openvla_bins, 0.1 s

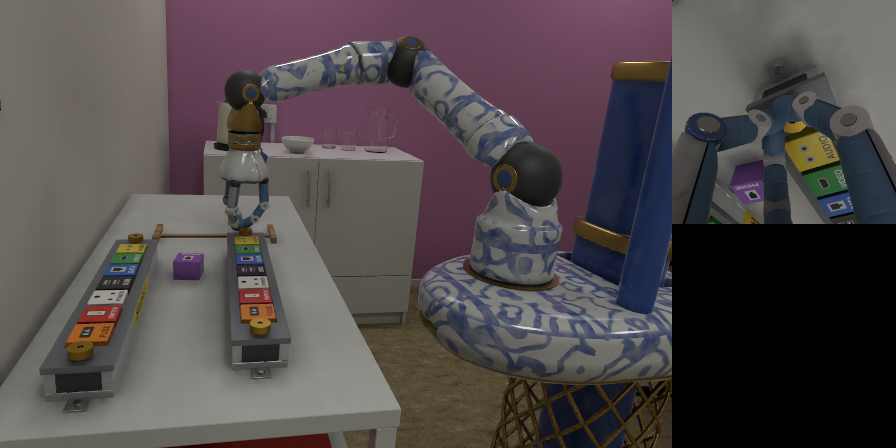R -181 2 1009, -7 96 29, 72 25 -64, 5, tips 0 -7 142, 11 -7 142, -11 -4 142. Base. Camera 1214, 6 -96 -28

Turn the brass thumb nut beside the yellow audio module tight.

128 128 128 127 140 131 15 128 127 129 129 129 129 127 129 130 128 128 128
